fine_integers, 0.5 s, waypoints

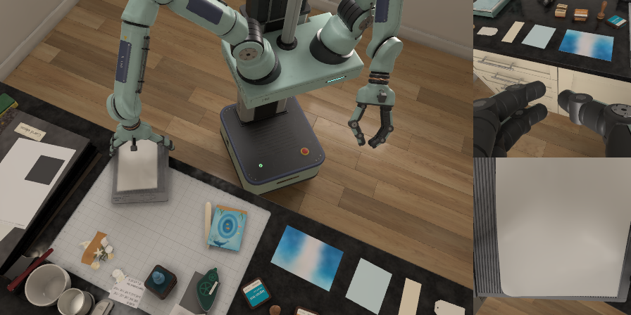R 240 -690 921, -1 -1 -100, -28 -96 1, 152, tips 0 -107 166, 15 105 169, -15 105 168. L 558 1 1117, 67 -32 -67, -43 -90 0, 12, tips 0 18 177, 15 -17 178, -15 -17 178. Camera 961 -616 2149, -42 18 -89, 34 94 3
23965,-68961,92085,30993,-4489,-88,15230,0,-10712,16620,1517,10469,16924,-1517,10488,16839,55777,144,111712,26521,-5943,11814,1249,0,1816,17692,1517,-1669,17791,-1517,-1698,17805

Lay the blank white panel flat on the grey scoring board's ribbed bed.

28394,-71032,92163,31261,-1219,23,15230,0,-9308,17322,1517,9362,17432,-1517,9420,17366,55768,132,111721,26518,-5949,11812,1295,0,1771,17639,1517,-1666,17810,-1517,-1747,17781
